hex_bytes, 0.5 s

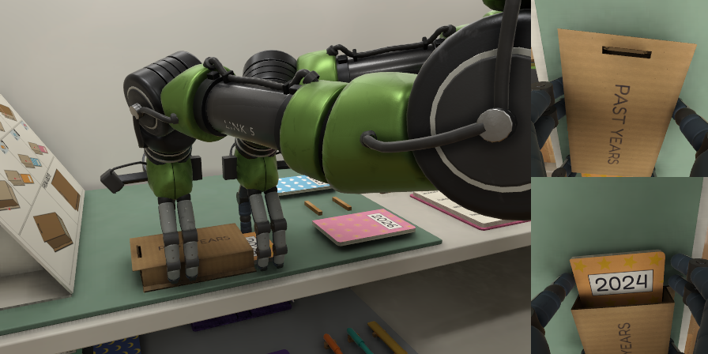R -17 276 578, 0 100 0, 33 0 -94, 95, tips 0 -54 146, 12 58 147, -12 58 147. L -129 271 538, 0 100 0, -33 0 94, 93, tips 0 55 145, 12 -55 146, -12 -55 147. Base. Camera 300, 0 29 96, 100 2 0

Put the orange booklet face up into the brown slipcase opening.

8FA7736858008008003E580078C7F88008347F78008447F880080080080080080060F800800800800800800800800800800800800
